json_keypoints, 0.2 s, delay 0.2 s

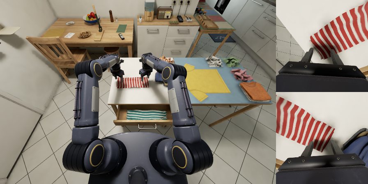R 658 -66 876, 0 1 -100, 58 -81 -1, 59. L 648 171 875, -1 -1 -100, -55 -84 1, 60. Base. Head 0 56. Camera 46 0 1572, 56 0 -83, 0 -100 0
{"right": {"points": [658.3, -67.7, 995.8, 635.3, -34.0, 876.3, 681.3, -98.4, 875.4]}, "left": {"points": [649.1, 171.9, 995.1, 626.1, 137.4, 875.6, 669.9, 204.2, 874.6]}, "base": [0.0, 0.0, 0.000], "head": [-0.001, 0.979]}

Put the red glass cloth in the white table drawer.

{"right": {"points": [654.3, -80.5, 989.4, 640.6, -39.7, 870.7, 666.5, -114.4, 868.3]}, "left": {"points": [646.0, 184.4, 988.6, 634.4, 142.6, 869.8, 656.2, 219.4, 867.5]}}
